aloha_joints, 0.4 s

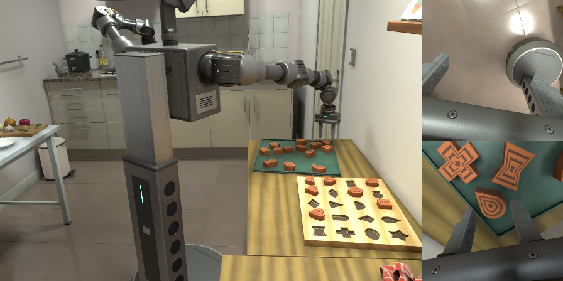R joints 83 17 -123 21 -68 29 98, 667 -400 840, 0 0 -100, -9 100 0, 46. L joints -11 123 7 118 -68 25 129, 371 517 1097, 0 0 -100, 0 -100 0, 110. Torso joints 756. Base. Camera -938 -1059 1433, 71 62 -34, 65 -76 -5
[-0.199, 2.148, 0.121, 2.066, -1.187, 0.439, 2.247, 1.00, 1.441, 0.289, -2.151, 0.374, -1.194, 0.513, 1.702, 0.42, 0.756, 0.000, 0.000, 0.000]

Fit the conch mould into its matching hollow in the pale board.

[-0.198, 2.148, 0.121, 2.066, -1.187, 0.439, 2.247, 1.00, 1.399, 0.268, -2.208, 0.338, -1.125, 0.558, 1.728, 0.42, 0.756, 0.000, 0.000, 0.000]
